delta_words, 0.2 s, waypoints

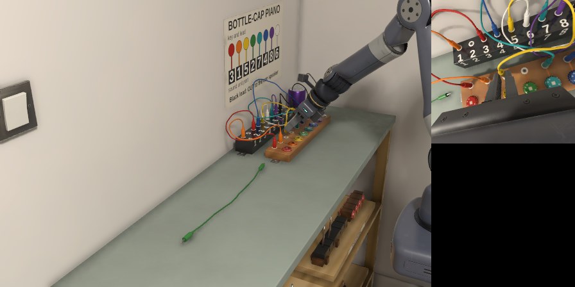R 221 582 1474, -56 77 31, 51 2 86, 11. Base. Camera 1467, -1 40 92, 100 2 0

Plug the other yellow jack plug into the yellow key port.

R down 10 tipaway 0 close 11 B500500500
